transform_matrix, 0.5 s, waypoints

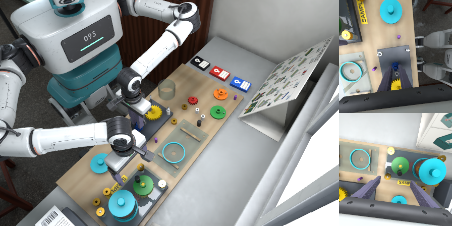R 511 -176 105, 1 0 -100, 8 -100 0, 106. L 369 -23 72, 0 0 -100, -100 -9 0, 22. Base. Camera 820 -324 909, -38 42 -82, 73 68 0
right matrix: 0.997 0.080 0.007 0.511 0.080 -0.997 0.003 -0.176 0.007 -0.003 -1.000 0.105; gripper: 0.106
left matrix: 0.086 -0.996 -0.001 0.369 -0.996 -0.086 0.001 -0.023 -0.001 0.001 -1.000 0.072; gripper: 0.022
base: 0.000 0.000 0.000

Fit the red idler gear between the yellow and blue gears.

right matrix: 0.997 0.080 0.007 0.511 0.080 -0.997 0.004 -0.176 0.007 -0.003 -1.000 0.105
left matrix: 0.078 -0.997 -0.001 0.369 -0.997 -0.078 0.001 -0.021 -0.001 0.001 -1.000 0.101; gripper: 0.032
